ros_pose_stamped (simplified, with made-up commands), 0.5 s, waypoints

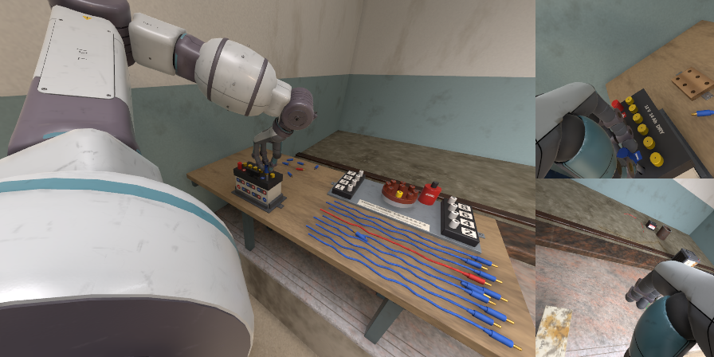R 804 -215 359, 0 0 -100, 100 -1 0, 119, tips 21 -14 152, 30 130 154, 6 130 155. L 397 651 186, -1 3 -100, 51 -86 -3, 6, tips 21 -45 153, 34 -71 154, 9 -72 154. Base. Head 70 31. Camera 192 85 497, 29 80 -52, 94 -34 0
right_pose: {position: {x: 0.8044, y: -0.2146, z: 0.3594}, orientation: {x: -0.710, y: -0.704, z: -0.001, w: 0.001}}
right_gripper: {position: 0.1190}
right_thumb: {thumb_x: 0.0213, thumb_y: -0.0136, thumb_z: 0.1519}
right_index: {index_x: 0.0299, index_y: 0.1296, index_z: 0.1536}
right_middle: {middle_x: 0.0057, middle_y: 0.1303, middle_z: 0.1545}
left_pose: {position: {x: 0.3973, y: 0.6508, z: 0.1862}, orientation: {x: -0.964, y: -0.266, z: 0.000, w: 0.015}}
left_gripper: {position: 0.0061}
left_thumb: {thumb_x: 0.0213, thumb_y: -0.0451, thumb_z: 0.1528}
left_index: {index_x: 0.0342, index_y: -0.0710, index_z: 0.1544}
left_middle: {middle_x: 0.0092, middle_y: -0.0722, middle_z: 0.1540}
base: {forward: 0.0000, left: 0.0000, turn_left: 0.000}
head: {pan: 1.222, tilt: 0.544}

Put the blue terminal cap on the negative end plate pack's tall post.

right_pose: {position: {x: 0.8047, y: -0.2150, z: 0.3591}, orientation: {x: -0.710, y: -0.704, z: 0.000, w: 0.001}}
left_pose: {position: {x: 0.3948, y: 0.6484, z: 0.1848}, orientation: {x: -0.962, y: -0.263, z: -0.077, w: 0.013}}
left_gripper: {position: 0.0000}
left_thumb: {thumb_x: 0.0239, thumb_y: -0.0622, thumb_z: 0.1473}
left_index: {index_x: 0.0312, index_y: -0.0610, index_z: 0.1504}
left_middle: {middle_x: 0.0086, middle_y: -0.0642, middle_z: 0.1506}
base: {forward: 0.0001, left: 0.0000, turn_left: 0.000}
